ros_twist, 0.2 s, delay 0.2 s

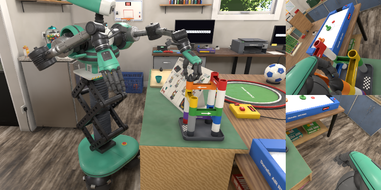R 560 -349 1074, -8 33 -94, 85 -47 -24, 96, tips 15 -12 123, 21 106 124, 4 106 125, -13 107 122, -28 104 102. L 712 4 1031, -1 -2 -100, -99 17 1, 27, tips 14 -23 124, 25 -64 125, 7 -67 124, -10 -43 56, -22 -41 51. Base. Camera 1132 -892 1338, -58 72 -38, 78 63 0

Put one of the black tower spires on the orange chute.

right_twist: {linear: {x: 0.000, y: 0.000, z: 0.000}, angular: {x: 0.00, y: 0.00, z: 0.00}}
right_gripper: {position: 0.096}
right_thumb: {thumb_x: 0.000, thumb_y: 0.000, thumb_z: 0.000}
right_index: {index_x: 0.000, index_y: 0.000, index_z: 0.000}
right_middle: {middle_x: 0.000, middle_y: 0.000, middle_z: 0.000}
right_ring: {ring_x: 0.000, ring_y: 0.000, ring_z: 0.000}
right_little: {little_x: 0.000, little_y: 0.000, little_z: 0.000}
left_twist: {linear: {x: 0.000, y: 0.000, z: 0.005}, angular: {x: 0.00, y: 0.00, z: 0.00}}
left_gripper: {position: 0.028}
left_thumb: {thumb_x: -0.010, thumb_y: 0.080, thumb_z: 0.015}
left_index: {index_x: 0.011, index_y: -0.043, index_z: 0.011}
left_middle: {middle_x: 0.005, middle_y: -0.040, middle_z: 0.010}
left_ring: {ring_x: 0.000, ring_y: 0.000, ring_z: 0.000}
left_little: {little_x: 0.000, little_y: 0.000, little_z: 0.000}
cmd_vel: {linear: {x: 0.000, y: 0.000}, angular: {z: 0.00}}
